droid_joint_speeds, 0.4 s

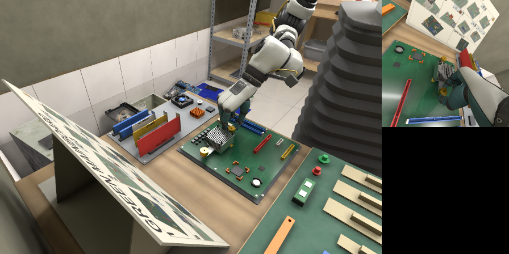R joints -21 22 113 -8 -67 55, 325 -382 28, 0 1 -100, 76 -65 -1, 8, tips 16 31 124, 16 63 126, 7 45 63, -10 42 56, -22 41 51. Torso joints 440. Base. Camera 848 -298 441, -72 -29 -62, -38 92 1

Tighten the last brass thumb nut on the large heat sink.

[0.64, -0.44, -0.53, -0.64, -1.16, 1.42, 1.00, 0.000, 0.000, 0.000, 0.000, 0.000, 0.000, 0.000, 0.000, 0.000, 0.000, 0.000, 0.000, 0.000, 0.000, 0.000, 0.000, 0.000, 0.000, 0.000]
